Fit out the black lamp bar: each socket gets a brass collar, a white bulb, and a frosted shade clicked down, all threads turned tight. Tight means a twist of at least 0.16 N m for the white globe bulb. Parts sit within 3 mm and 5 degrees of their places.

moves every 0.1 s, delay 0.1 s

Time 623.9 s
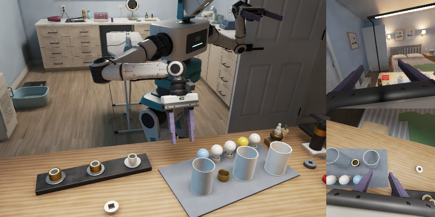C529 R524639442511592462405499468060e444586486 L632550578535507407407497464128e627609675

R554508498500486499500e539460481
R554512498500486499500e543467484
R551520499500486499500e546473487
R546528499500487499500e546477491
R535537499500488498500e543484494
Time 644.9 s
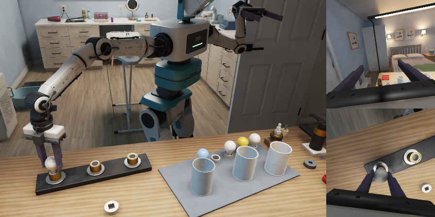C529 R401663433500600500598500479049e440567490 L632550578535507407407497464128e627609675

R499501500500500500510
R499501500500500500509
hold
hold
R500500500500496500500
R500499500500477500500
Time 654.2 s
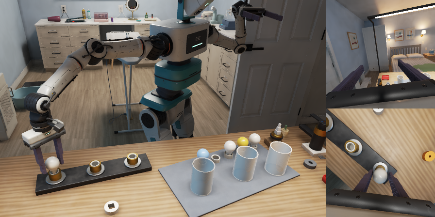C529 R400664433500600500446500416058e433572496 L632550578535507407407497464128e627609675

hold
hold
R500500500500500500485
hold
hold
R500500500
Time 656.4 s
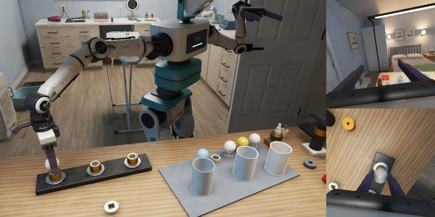C529 R401664433501600500456501590049e436569493 L632550578535507407407497464128e627609675

R498500499500554501500
R498500499500554501500
R498500499500555501500
R498500499500555500500
R498500499500555500500
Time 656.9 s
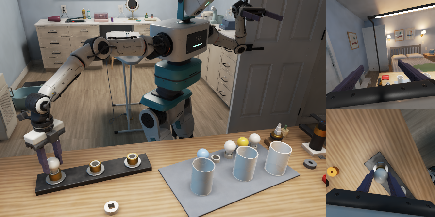C529 R401664433500600499554500584049e438568492 L632550578535507407407497464128e627609675

R498500499501555500500
R498500500501555500500
R498500500500555500500
R499500500500551500500e501501498
R499500500500532500500
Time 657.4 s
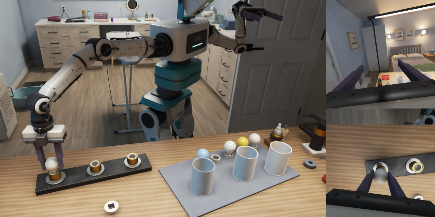C529 R401665433500600500600500497049e440568490 L632550578535507407407497464128e627609675

hold
R499500500500502500500
hold
R499500500500500500510
R499500500500500500509
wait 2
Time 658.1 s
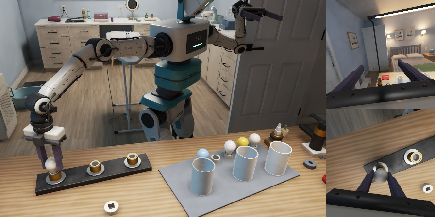C529 R401665433500600500598500478049e440568490 L632550578535507407407497464128e627609675

hold
hold
R500500500500496500500
R500500500500477500500
R500500500500457500500
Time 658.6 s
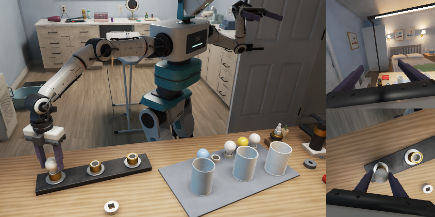C529 R400665433500600500598500480058e440568490 L632550578535507407407497464128e627609675

R500500500500448500500
R500500500500446500500
R500500500500446500500
R500500499500446500500
R500500500500446500500
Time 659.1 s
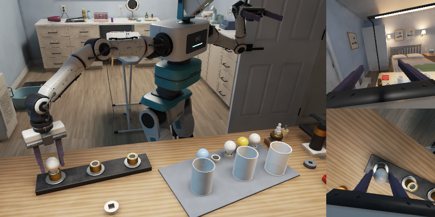C529 R400665433500600500574500567058e439568491 L632550578535507407407497464128e627609675

R500500500500446500500e494502505
R500500500500446500500
R500500500500446500500
R500500500500446500500
R500500500500446500500
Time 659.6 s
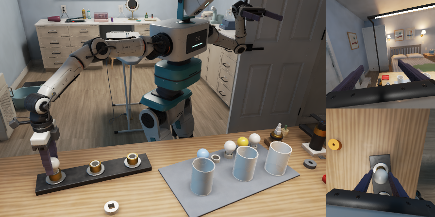C529 R400665433500600500480500598058e436569493 L632550578535507407407497464128e627609675

R500500500500446500500
R500500500500446500500
R500500500500446500500
R500500500500446500500
R500500500500446500500
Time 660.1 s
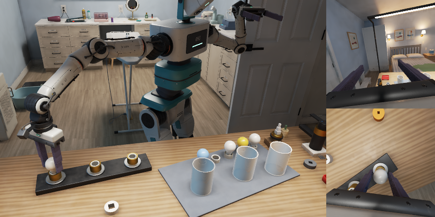C529 R400665433500600500405500533058e435570494 L632550578535507407407497464128e627609675

R500500500500446500500
R500500500500446500500
R500500500500446500500e495505503
R500500500501446500500
R500500500500450500500
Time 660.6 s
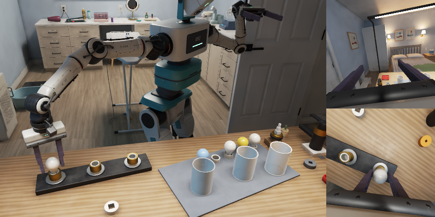C529 R400665433500600500424500435058e433571495 L632550578535507407407497464128e627609675

R500500500500469500500
R500500500500489500500
hold
R501500500500501500483
hold
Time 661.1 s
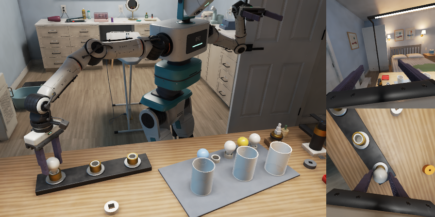C529 R400665433500600500463500407058e432572496 L632550578535507407407497464128e627609675

R499500500500500500500
hold
hold
hold
R500500499500504500500
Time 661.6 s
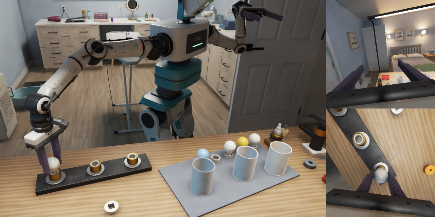C529 R400665433500600500463500407048e433572496 L632550578535507407407497464128e627609675

R500500499500523500504
R500500499500544500500
R500500499500553500500
R499500498500554500500
R499500498500555500500
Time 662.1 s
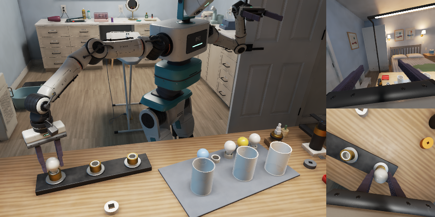C529 R400665433500600500414500448048e433571495 L632550578535507407407497464128e627609675

R499500498499555500500
R499500498499555500500
R499500498500555500500
R499500498500555501500e501500499
R498500498499555501500
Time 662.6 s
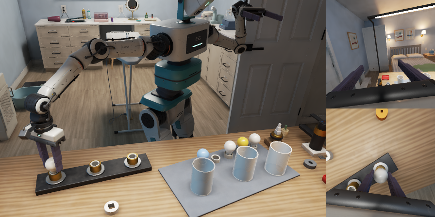C529 R401665433501600501412500547048e435570493 L632550578535507407407497464128e627609675

R498500498499555501500
R498500498500555501500
R498500498500555501500
R498500499500555501500
R498500499500555501500
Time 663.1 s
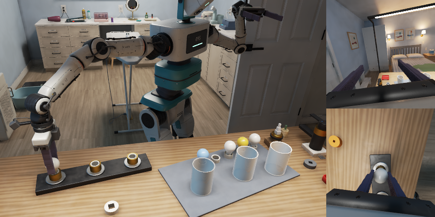C529 R401665433501600500495500600048e436569493 L632550578535507407407497464128e627609675

R498500499500555501500
R498500499500555501500
R498500499500555500500
R498500500500555500500
R498500500500555500500
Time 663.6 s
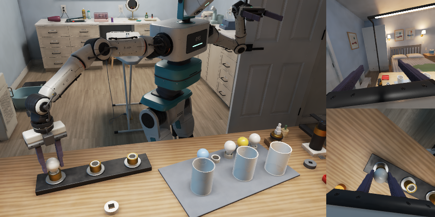C529 R401665433500600499583500555048e438568491 L632550578535507407407497464128e627609675

R498500500501555500500
R499500499500553500490
R499499498500535501500
R499499499500514501500
hold
